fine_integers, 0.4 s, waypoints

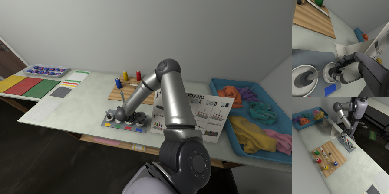R 354 -254 61, 1 0 -100, -27 -96 0, 17, tips 13 22 104, 20 52 105, 4 52 104, -8 36 48. Base. Head -45 49. Camera 106 -58 656, 46 -47 -75, -71 -70 0
35401,-25391,6075,31098,-4249,141,1740,1274,2213,10436,2036,5193,10508,445,5232,10441,-819,3602,4820,0,0,0,-7913,8493

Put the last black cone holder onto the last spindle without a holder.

35410,-25394,6107,31100,-4247,150,2581,1267,1750,10457,2047,5719,10521,445,5678,10465,-814,3602,4771,19,9,-1,-7904,8490
